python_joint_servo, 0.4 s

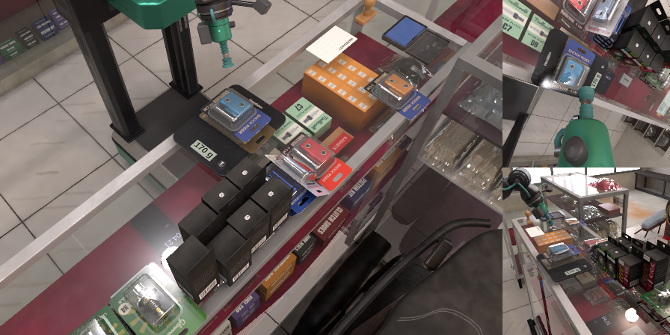R joints 23 112 8 34 0 -84 110, 577 -226 178, 43 -19 -88, 63 -64 44, 40. Torso joints 672. Camera 1061 -657 820, -37 38 -85, 72 69 -1
arm.servo_j([0.404, 1.957, 0.008, 0.034, -0.002, -1.471, 1.921])
arm.gripper.move(0.040)
torso.move(0.672)

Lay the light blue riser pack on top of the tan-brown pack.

arm.servo_j([0.403, 1.976, 0.002, 0.025, -0.003, -1.406, 1.922])
